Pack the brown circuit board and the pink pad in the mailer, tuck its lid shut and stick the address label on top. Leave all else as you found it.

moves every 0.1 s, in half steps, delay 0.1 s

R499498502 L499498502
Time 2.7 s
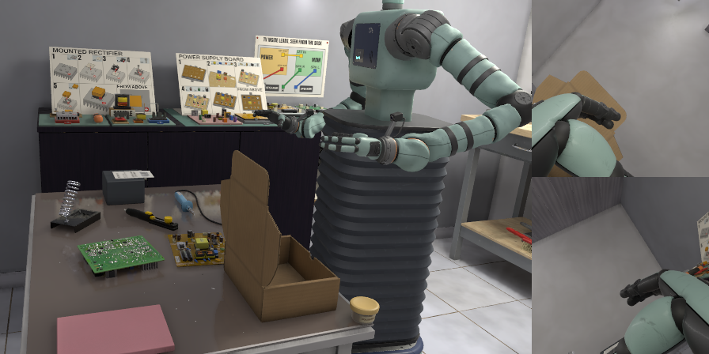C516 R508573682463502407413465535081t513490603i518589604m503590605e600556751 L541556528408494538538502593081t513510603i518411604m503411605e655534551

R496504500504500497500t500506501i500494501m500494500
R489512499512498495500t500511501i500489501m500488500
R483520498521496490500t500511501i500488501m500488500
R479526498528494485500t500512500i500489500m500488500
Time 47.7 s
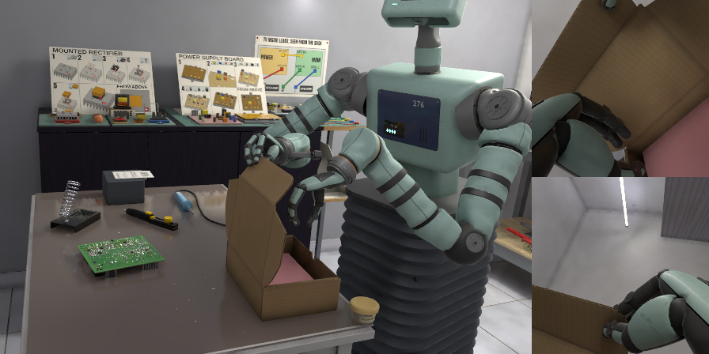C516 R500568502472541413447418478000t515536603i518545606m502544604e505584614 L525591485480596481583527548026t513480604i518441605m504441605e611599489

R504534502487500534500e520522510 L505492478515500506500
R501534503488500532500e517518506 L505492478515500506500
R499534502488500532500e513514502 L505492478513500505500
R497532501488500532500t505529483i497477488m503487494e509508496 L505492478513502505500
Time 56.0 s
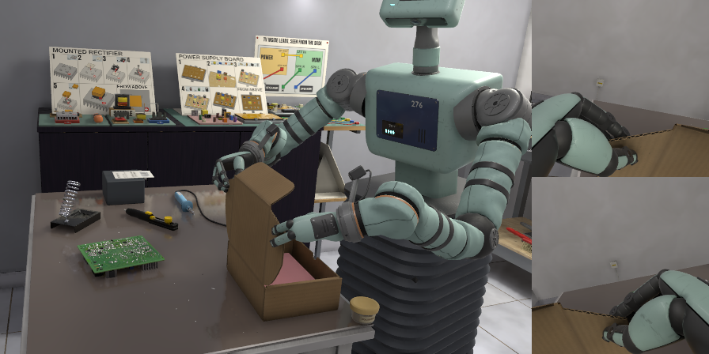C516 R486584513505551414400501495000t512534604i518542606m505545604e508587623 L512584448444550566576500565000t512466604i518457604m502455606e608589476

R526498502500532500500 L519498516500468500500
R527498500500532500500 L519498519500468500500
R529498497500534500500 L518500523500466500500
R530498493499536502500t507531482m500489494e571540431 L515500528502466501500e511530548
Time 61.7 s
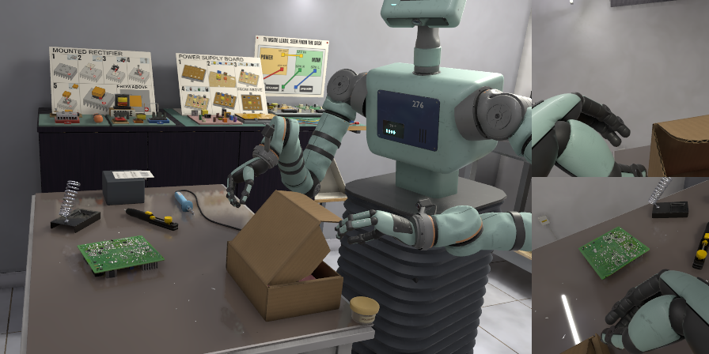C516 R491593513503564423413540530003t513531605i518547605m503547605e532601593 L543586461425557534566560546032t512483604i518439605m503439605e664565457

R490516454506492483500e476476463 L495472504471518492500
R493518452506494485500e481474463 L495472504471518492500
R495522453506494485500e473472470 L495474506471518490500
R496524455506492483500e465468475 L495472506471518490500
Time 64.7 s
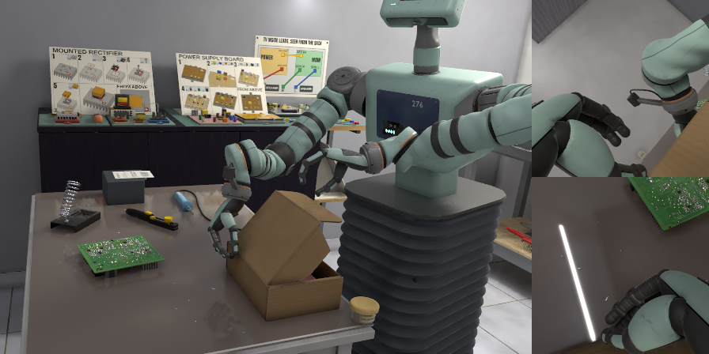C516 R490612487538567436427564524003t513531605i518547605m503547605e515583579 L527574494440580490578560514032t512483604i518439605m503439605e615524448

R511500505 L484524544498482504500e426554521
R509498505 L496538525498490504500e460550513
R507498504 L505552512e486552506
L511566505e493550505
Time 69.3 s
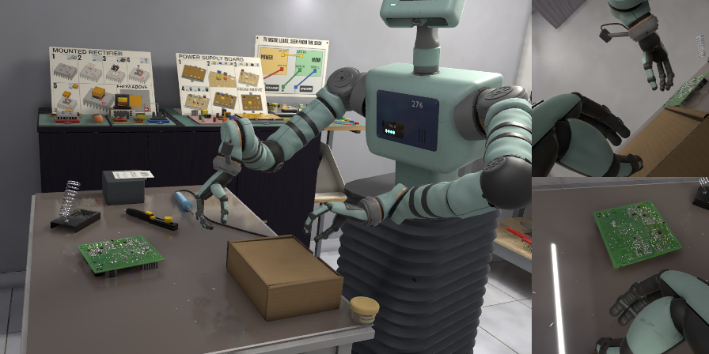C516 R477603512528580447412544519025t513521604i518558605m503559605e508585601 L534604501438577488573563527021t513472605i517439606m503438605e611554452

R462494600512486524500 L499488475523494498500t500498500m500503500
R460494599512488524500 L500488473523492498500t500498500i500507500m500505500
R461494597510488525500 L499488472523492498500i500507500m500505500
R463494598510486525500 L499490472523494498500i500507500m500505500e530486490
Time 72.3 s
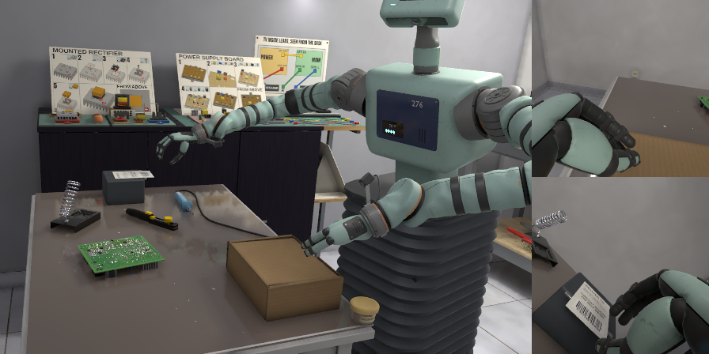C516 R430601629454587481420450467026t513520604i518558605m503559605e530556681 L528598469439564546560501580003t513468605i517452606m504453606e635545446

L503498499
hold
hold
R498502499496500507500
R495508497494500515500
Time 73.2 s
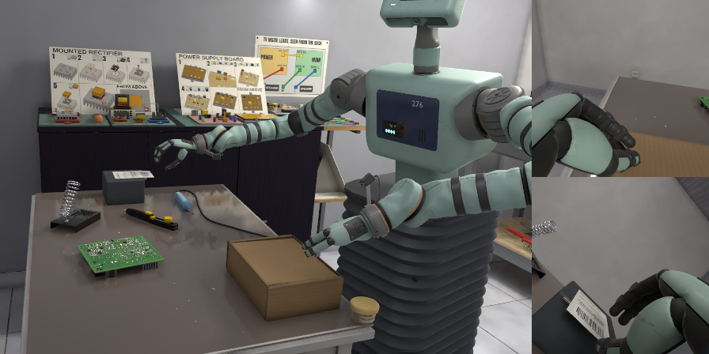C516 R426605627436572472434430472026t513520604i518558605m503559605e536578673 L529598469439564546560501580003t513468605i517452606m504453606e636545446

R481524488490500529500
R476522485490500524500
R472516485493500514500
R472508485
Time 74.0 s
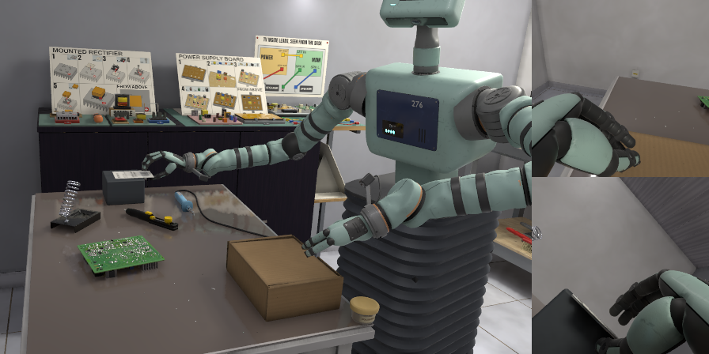C516 R418611623425557467447418478026t513520604i518558605m503559605e532589659 L529598469439564546560501580003t513468605i517452606m504453606e636545446

Rt500505500i500495500m500495500
Rm500495500
Rt500504500i500495500m500495500
Rt500503500i500495500m500495500
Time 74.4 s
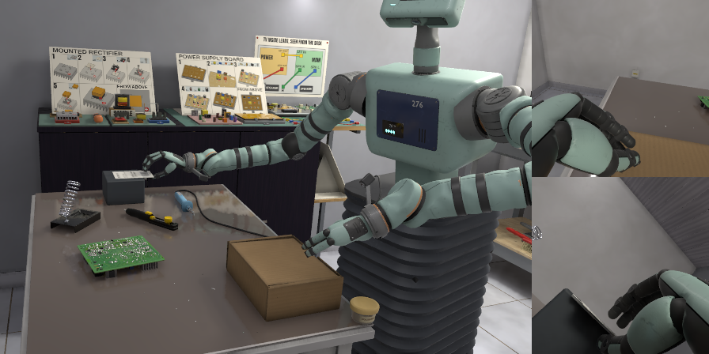C516 R418611623425557467447418478016t513525604i518554605m503554605e532589659 L529598469439564546560501580003t513468605i517452606m504453606e636545446

Rt500503500i500495500m500495500
Rt500503500i500495500m500494500
Rt500504500i500494500m500494500
Rt500504500i500494500m500494500
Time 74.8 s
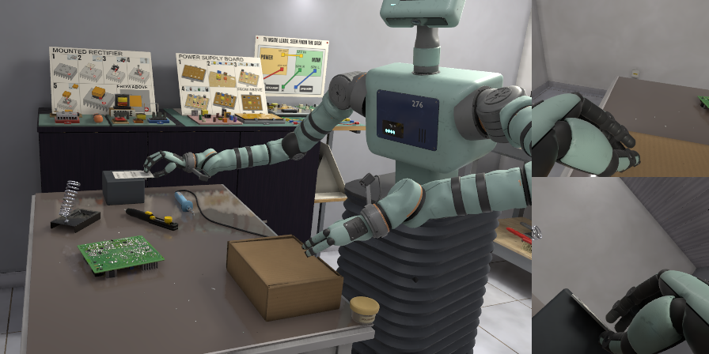C516 R418611623425557467447418478006t513528604i518548606m503547606e532589659 L529598469439564546560501580003t513468605i517452606m504453606e636545446

Rt500504500i500494499m500495499
Rt500504500m500499499
Rt500501500i500498500m500498499
Rt501506498i499496499m500497499
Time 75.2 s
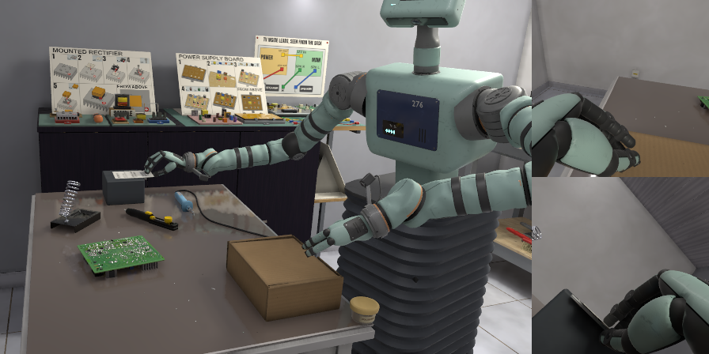C516 R418611623425557467447418478002t513530605i518544606m503545606e532589659 L529598469439564546560501580003t513468605i517452606m504453606e636545446

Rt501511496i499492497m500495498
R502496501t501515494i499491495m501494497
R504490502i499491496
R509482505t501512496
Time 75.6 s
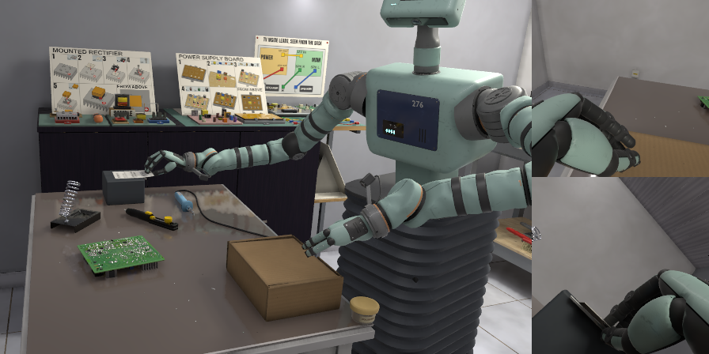C516 R418610623425557467447418478000t513533603i518543605m504544605e532589660 L529598469439564546560501580003t513468605i517452606m504453606e636545446

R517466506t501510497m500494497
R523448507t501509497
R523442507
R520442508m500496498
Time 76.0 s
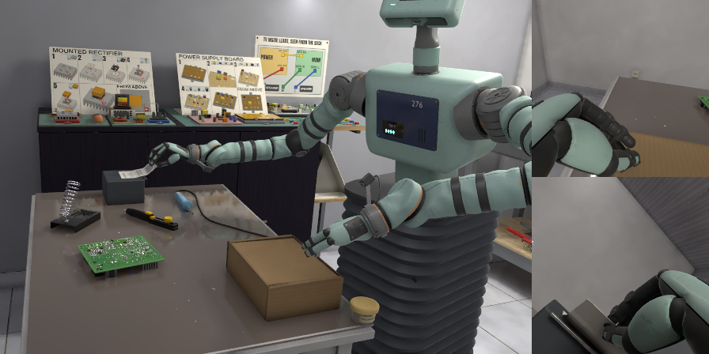C516 R422601624425558467447418478000t513534604i518542605m503542605e536586665 L529598469438564546560501580003t513468605i517452606m504453606e636545446

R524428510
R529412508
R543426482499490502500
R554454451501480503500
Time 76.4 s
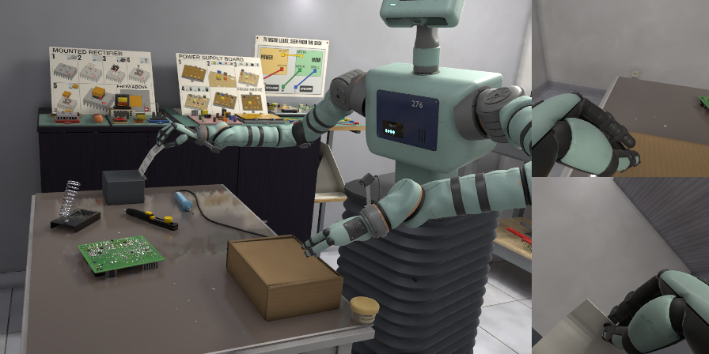C516 R428585624426557465448418476000t513534604i518542605m503542605e540579674 L528598469439564546560501580003t513468605i517452606m504453606e636545446

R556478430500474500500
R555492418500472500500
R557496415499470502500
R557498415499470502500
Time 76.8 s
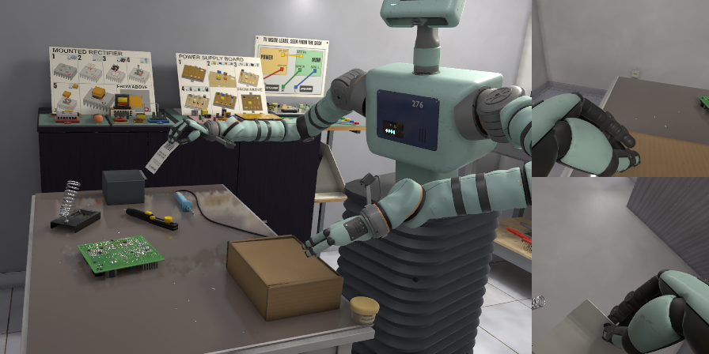C516 R441583606434557452454418466000t513534604i518542605m503542605e541576677 L529598469439564546560501580003t513468605i517452606m504453606e636545446

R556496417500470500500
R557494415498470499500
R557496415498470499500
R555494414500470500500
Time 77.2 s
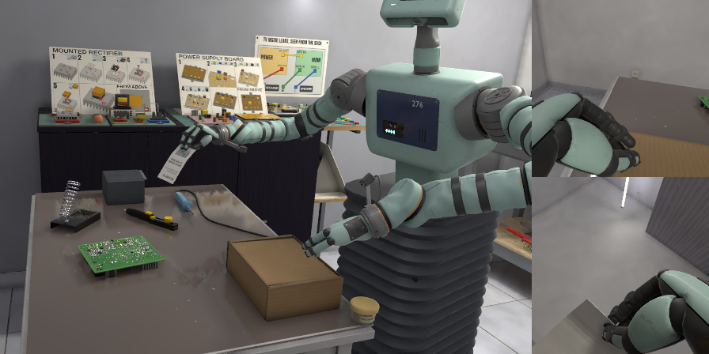C516 R453582587446557438462418457000t513534604i518542605m503542605e537575676 L529598469439564546560501580003t513468605i517452606m504453606e636545446

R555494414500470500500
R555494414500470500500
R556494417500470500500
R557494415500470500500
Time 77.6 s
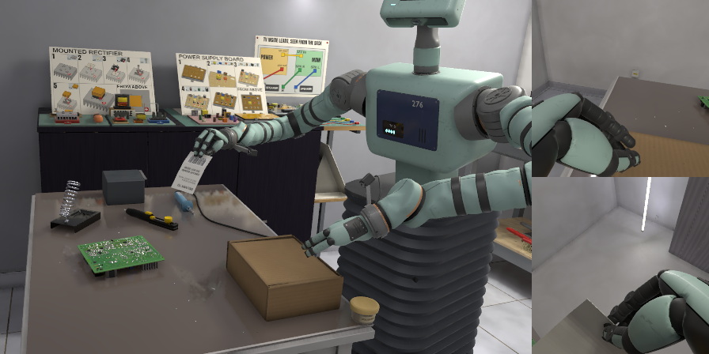C516 R466582568460557428472418450000t513534604i518542605m503542605e529573672 L529598469439564546560501580003t513468605i517452606m504453606e636545446

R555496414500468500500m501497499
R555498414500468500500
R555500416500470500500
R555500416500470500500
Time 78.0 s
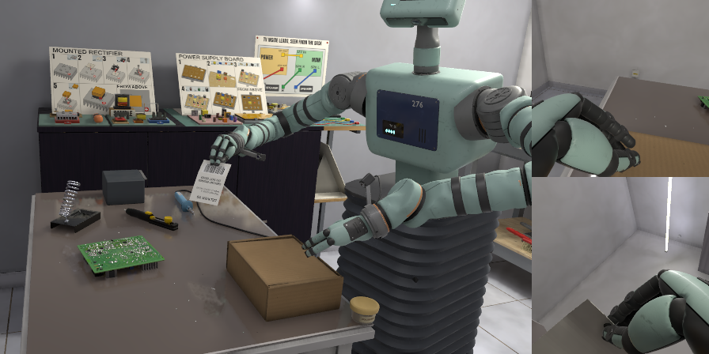C516 R478582549477557421484418445000t513534604i518542605m504543605e518573664 L529598469439564546560501580003t513468605i517452606m504453606e636545446

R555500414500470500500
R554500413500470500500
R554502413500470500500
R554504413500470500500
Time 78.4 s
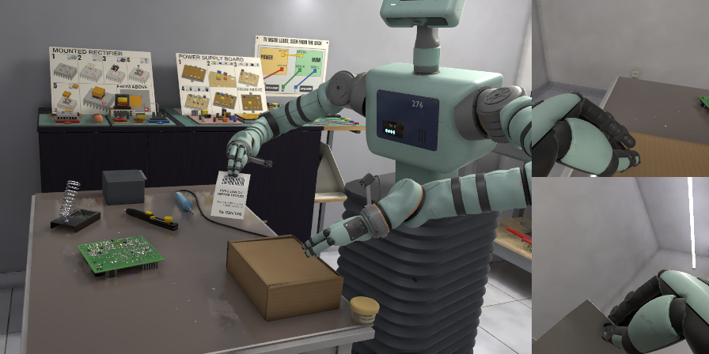C516 R490583529495557418496418443000t513534604i518542605m504543605e506572650 L529598469439564546560501580003t513468605i517452606m504453606e636545446

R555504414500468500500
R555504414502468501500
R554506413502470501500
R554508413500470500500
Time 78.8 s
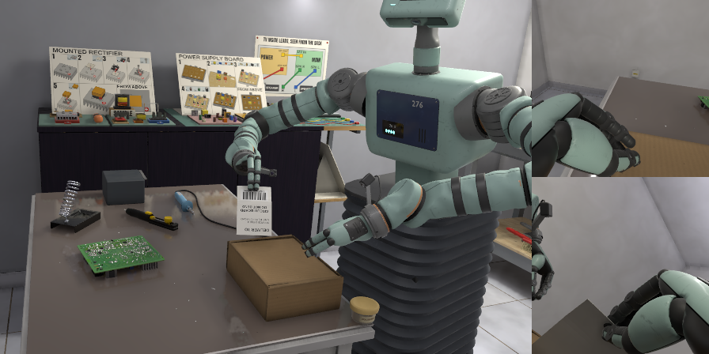C516 R502585510513557419509418444000t513534604i518542605m504543605e497569630 L529598469439564546560501580003t513468605i517452606m504453606e636545446

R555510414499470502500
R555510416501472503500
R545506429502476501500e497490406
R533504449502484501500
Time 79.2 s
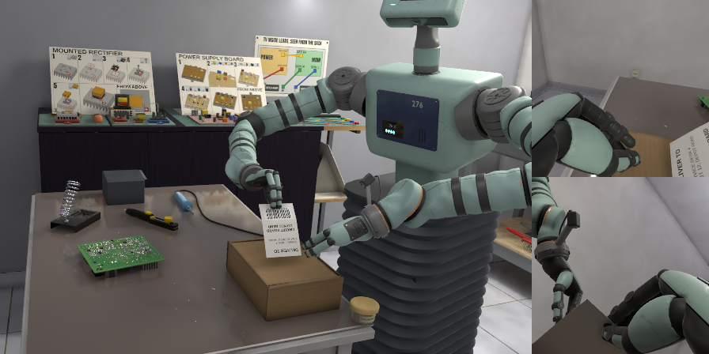C516 R514588492530557423520418447000t513534604i518542605m504543605e494567608 L529598469439564546560501580003t513468605i517452606m504453606e636545446

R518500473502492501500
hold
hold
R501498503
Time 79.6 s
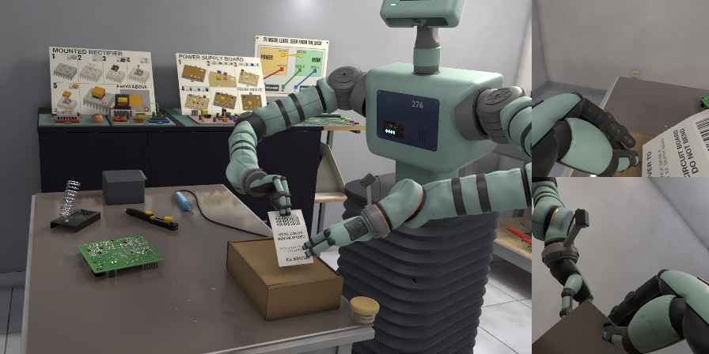C516 R516588488532558425523418447000t513534604i518542605m504543605e494566604 L529598469438564546560501580003t513468605i517452606m504453606e636545446

R501500503
R497512505 L495500509
R495524509497500501500 L488504519501500498500
R491532518 L479508528
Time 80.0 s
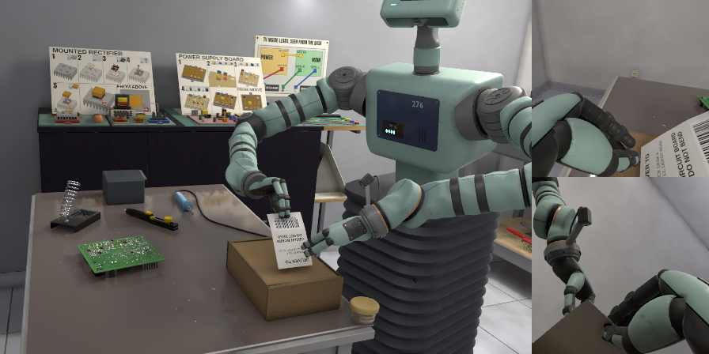C516 R516592489532557425523418447000t513534604i518542605m504543605e495569604 L527599470439564546560500580003t513468605i517452606m504453606e634546446

R487534529 L475510536
R488538532 L476518537
R489542530 L481524533e475544514
R493540523 L488524523e485542512
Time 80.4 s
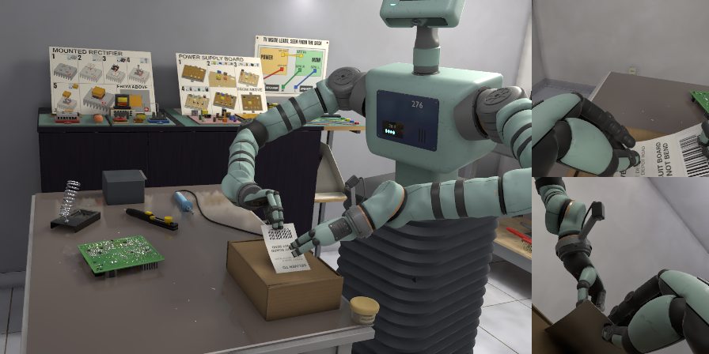C516 R513601495532557424523418448000t513534604i518542605m504543605e497573609 L522603478439565546560500580003t513468605i517452606m504453606e628554448

R497536514 L494522515
R499522506 L497524510
Rt501508497i499494497 L499526506
Rt500503499i500498499m500499499 L501518503
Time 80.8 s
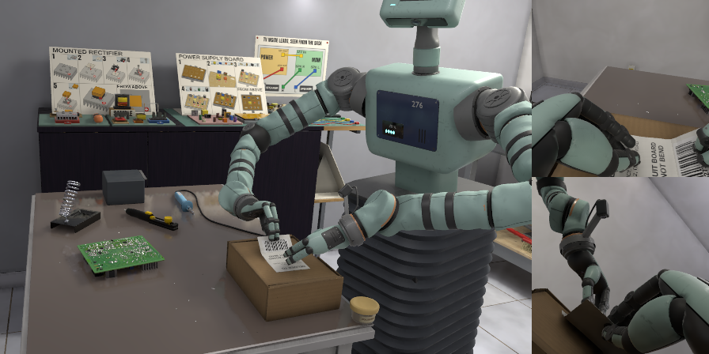C516 R512606497532557424523418448000t513533604i518542605m504543605e498575609 L521609480439564546560500580003t513468605i517452606m504453605e626560450

Rt500499500i500501500m500501500
R502498501t500499500i500501500
Rt500498500i500502500m500502500
Rt500497500i500503500m500503500 Lm499499501
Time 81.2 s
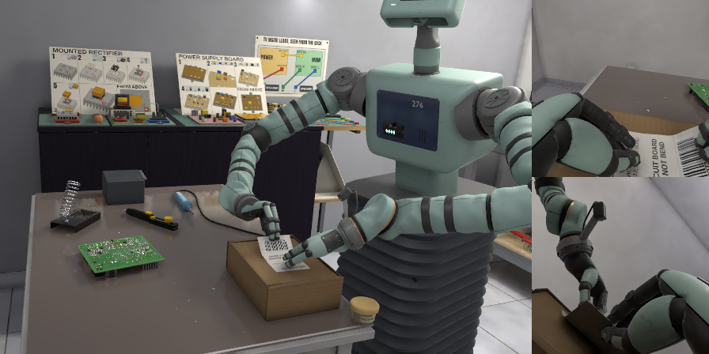C516 R512606497532557424523418448000t513532604i518543605m504544605e499575609 L521609480439564546560500580003t513468605i517452606m504453605e627561450

Rt500494500i500507500m500507500
Rt500490500i500509500m500509500
Rt500490500i500508500
Rt500491500 L504504502m499498501
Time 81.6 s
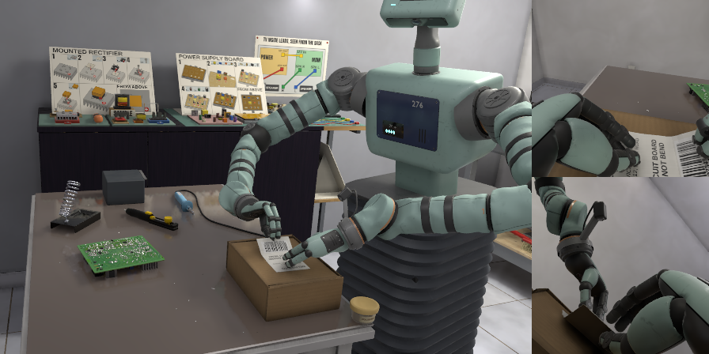C516 R512606497532557424523418448016t512524604i518551605m504552605e499575609 L521609480439564546560501580003t513468605i517452606m504453605e626561450

R501496503
R494494515t501496501
R486494531t501498501
R480498548t500499501
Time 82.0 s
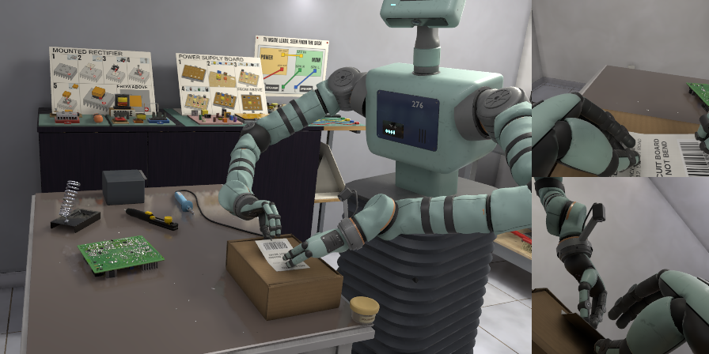C516 R511606500532557424523418448023t513518604i518554605m504554605e498575612 L521610480439564546560500580002t513468605i517452606m503455604e627561450

R476504560t500502500m499500500 Lm500495503
R484510539t500506500
R495514513t500506500 Lm500494504
hold
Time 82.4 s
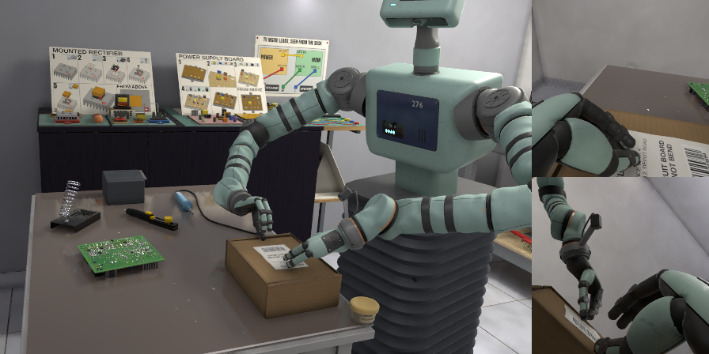C516 R507608508532557424523418448020t513521605i518554605m503554605e498574618 L521609480439565546560500580002t513468605i517452606m504455604e627561450

R501502498t499502500
Lm499493504
R502500501
Rt499499500 Lm499492504
R498492504
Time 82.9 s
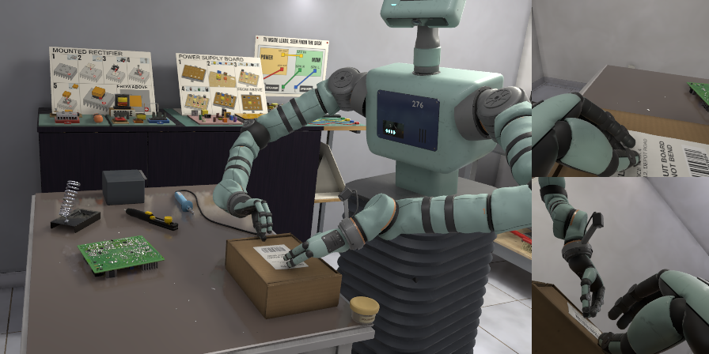C516 R507609508532557424523418448015t513526604i518554605m503554605e498574618 L521609480439564546560500580002t513468605i517452606m504455605e627561450

R495488506500498500500t500498500 Lm499491504
R494494508500496500500 Lm499490504
R493506510 L500504504
L488502528m499489504
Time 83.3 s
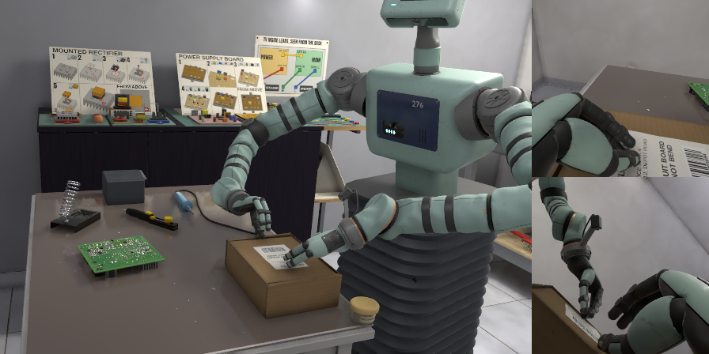C516 R506608510533557425524418448016t512525604i518554605m503554605e497573618 L521609480439564546560500580002t513468605i517452606m503455605e627561450

R499502502 L473502556503498499500e466540523
L468504571
L468504576500498500500
Rt500497501 L468506576500498500500
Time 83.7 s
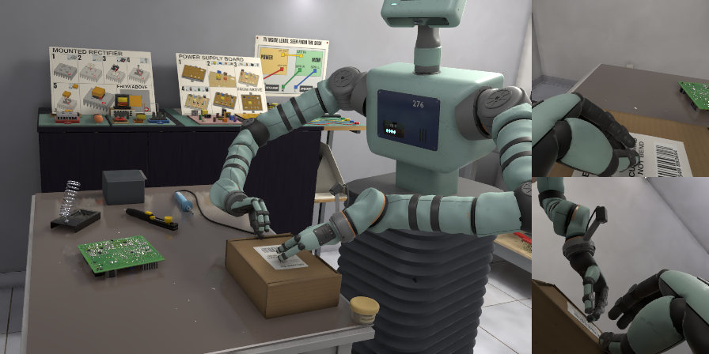C516 R506609510533557425524418448014t513527604i518554605m503554605e497573618 L516609491438564546559500581005t513468605i517452606m503449606e619569455

Rt500496501 L466506570e455552544
Rt500495501 L458506537501498498500m499497502e461536536
L454506499e463508519
Rt500494501 L478504464m499497502e492486494
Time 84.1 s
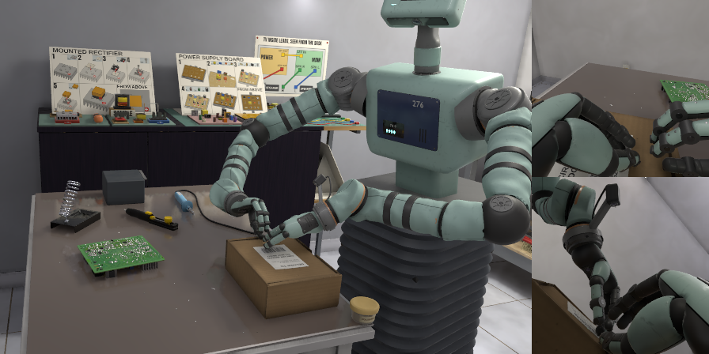C516 R506609510533557425524418448014t512527604i518554605m503554605e497573618 L508609501438565544558500581004t513468605i517452606m503452605e610575462

L511504438e526478475
L530504428e543474468
Rt500493501 L536504426e547474470
R502500501 L536504426500500500500m499493504e545472474
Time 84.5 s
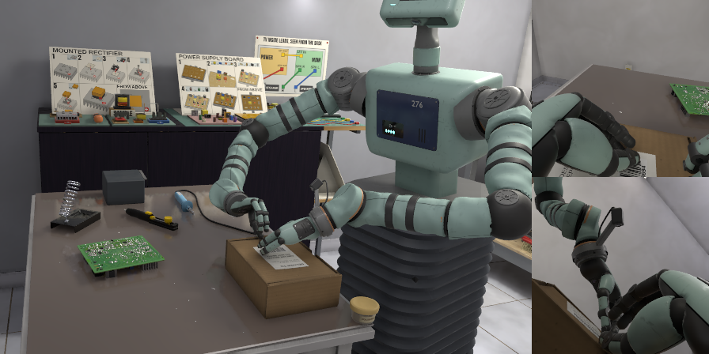C516 R506609510533557425524418448014t513527604i518554605m503554605e497573618 L510609489438564545558500581003t513468605i517452606m503454605e618569456

Rt500492501 L536504431
Rt500492502 L543504464
Rt500491502 L554506501m499492503
L559506521
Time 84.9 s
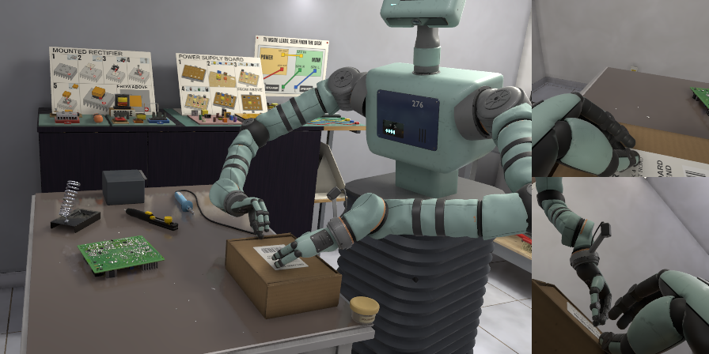C516 R506609510533557425524418448015t513526604i518554605m503554605e497573618 L518609479437564545558500581005t513468605i517452606m503450607e628566452

L555508528m499499500
Rt500491501 L525508544m499500500e506514505
Rt500491501 L490506563
Rt501491501 L471506573m499502500
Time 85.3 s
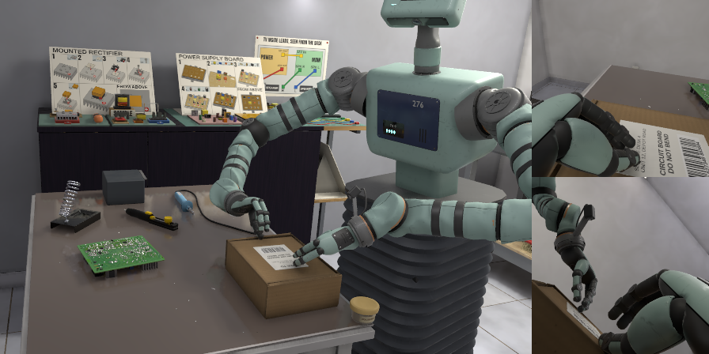C516 R506608510533557425524418448015t512526605i518554605m503554605e497573618 L526609484437564544558501582007t513468605i517452606m504445608e632568453

Rt501491501 L467504573m499503500
L467504573m499503500e446534531
R502500501t501490501 L471502570m499504499e446528531
R501484503 L484482544m500503499
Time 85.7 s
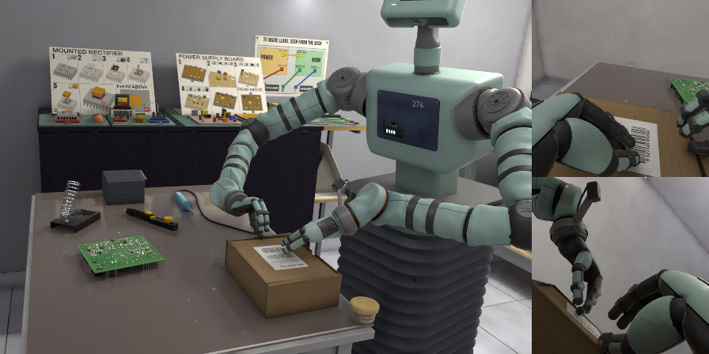C516 R506608510533557425524418448015t513526604i518554605m503554605e497573618 L519609501437564544558500582004t513468605i517452606m503451606e619577460

R498462508t501487501i500503500m500503500 L501460512t500502500i500499500m500501500
R491446527t501484500i500509500m500509500 L524444479t500508500i500493500m500494500
R484440548t500495499i500509500m500510500 L546440454t500513500i500488500m500487500e546444458
R477444562t499501499 L557446442t500515500i500485500m500485500e561434455
